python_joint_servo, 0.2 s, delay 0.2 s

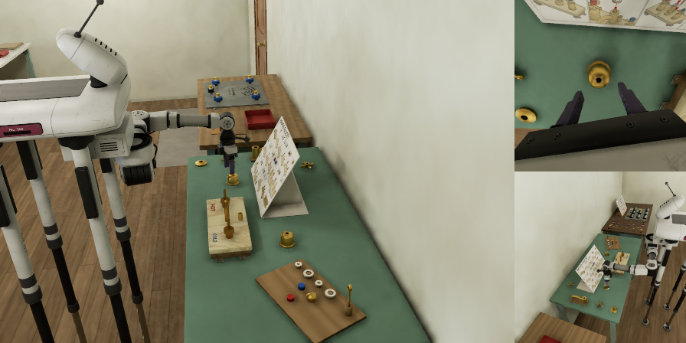R joints -99 95 94 102 86 86 162, 578 377 80, -1 -1 -100, 25 -97 0, 62. Torso joints 673. Base. Camera 474 -1448 1027, 11 88 -47, 99 -14 -3
arm.servo_j([-1.723, 1.651, 1.637, 1.777, 1.499, 1.500, 2.836])
arm.gripper.move(0.062)
torso.move(0.673)
base.move(0.000, 0.000, 0.000)

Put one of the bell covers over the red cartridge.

arm.servo_j([-1.687, 1.599, 1.700, 1.738, 1.565, 1.443, 2.835])
